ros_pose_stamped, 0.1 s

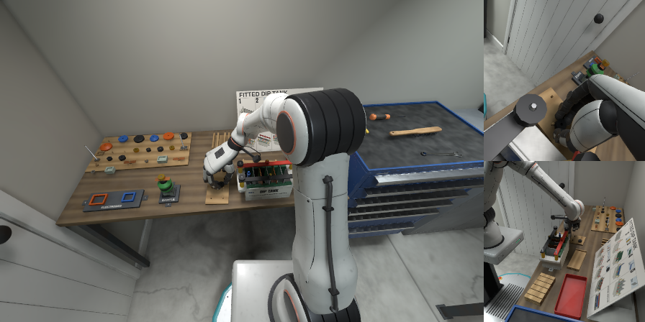R 493 251 31, 0 0 -100, -35 94 0, 16, tips 21 45 177, 34 82 178, 9 82 177, -14 58 91, -30 56 82. Base. Camera 20 157 710, 66 0 -75, 1 -100 0
pose: {position: {x: 0.4930, y: 0.2505, z: 0.0311}, orientation: {x: 0.179, y: -0.984, z: 0.001, w: 0.003}}
gripper: {position: 0.0158}
thumb: {thumb_x: 0.0211, thumb_y: 0.0452, thumb_z: 0.1766}
index: {index_x: 0.0339, index_y: 0.0822, index_z: 0.1780}
middle: {middle_x: 0.0088, middle_y: 0.0825, middle_z: 0.1773}
ring: {ring_x: -0.0138, ring_y: 0.0576, ring_z: 0.0910}
little: {little_x: -0.0300, little_y: 0.0563, little_z: 0.0819}
base: {forward: 0.0000, left: 0.0000, turn_left: 0.000}

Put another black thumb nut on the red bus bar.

pose: {position: {x: 0.4931, y: 0.2515, z: 0.0390}, orientation: {x: 0.179, y: -0.984, z: -0.001, w: 0.003}}
gripper: {position: 0.0002}
thumb: {thumb_x: 0.0243, thumb_y: 0.0723, thumb_z: 0.1678}
index: {index_x: 0.0313, index_y: 0.0702, index_z: 0.1742}
middle: {middle_x: 0.0079, middle_y: 0.0716, middle_z: 0.1729}
ring: {ring_x: -0.0138, ring_y: 0.0576, ring_z: 0.0870}
little: {little_x: -0.0290, little_y: 0.0573, little_z: 0.0779}
base: {forward: -0.0001, left: 0.0001, turn_left: 0.001}
